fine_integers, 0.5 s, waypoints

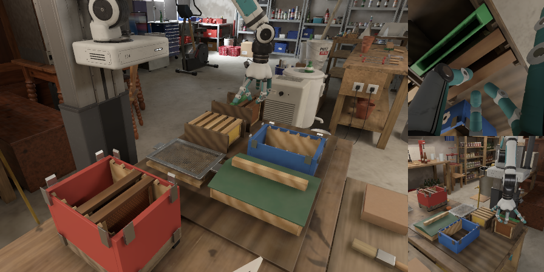R 566 234 130, -2 0 -100, 99 -11 -2, 27, tips 0 -22 147, 112 -36 130, 13 17 147, -13 17 147, -113 -36 129. Base. Camera 814 -729 467, -40 79 -47, 89 45 1
56625,23425,13036,-23232,-20858,237,2668,0,-2154,14681,11169,-3597,13037,1256,1721,14698,-1267,1696,14654,-11292,-3626,12878,0,0,0

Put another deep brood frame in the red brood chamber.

56625,23425,11436,-23290,-20924,126,2632,0,-2110,14706,11371,-3662,12831,1248,1712,14701,-1221,1773,14709,-11294,-3671,12870,14,-12,-1
